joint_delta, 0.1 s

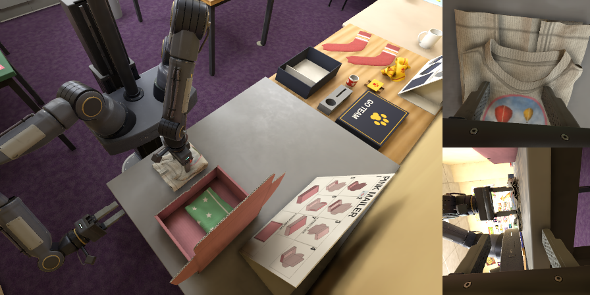R joints 75 70 36 78 10 91 -47, 354 -323 21, 0 100 -3, 0 -3 -100, 69. L joints -37 53 1 108 -30 36 -25, 356 -44 23, 0 1 -100, -100 0 0, 70. Torso joints 503. Base. Camera 789 -251 832, -39 39 -83, 68 73 2

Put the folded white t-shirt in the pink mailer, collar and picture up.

L476527511458513519516500
